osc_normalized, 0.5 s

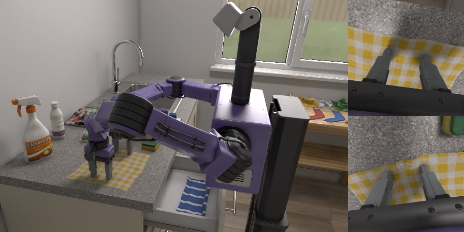R 501 -61 925, 0 -1 -100, -100 6 0, 52. L 513 121 926, 0 0 -100, 100 -5 0, 52. Base. Camera 97 902 1555, 17 -90 -41, -98 -21 4

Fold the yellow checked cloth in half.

[0.001, 0.000, -0.035, 0.000, 0.000, 0.000, -0.11, 0.000, 0.002, -0.020, 0.000, 0.000, 0.000, -0.10, 0.000, 0.000, 0.000]
